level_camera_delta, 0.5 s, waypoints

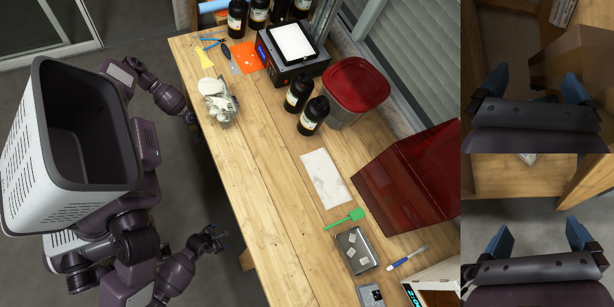R 13 1370 198, 50 81 29, 49 1 -87, 94. L 17 1337 697, 87 38 -30, -36 93 12, 94. Camera 1898, 4 91 41, 100 -5 0

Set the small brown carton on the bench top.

R500500500 L507502498500501499500
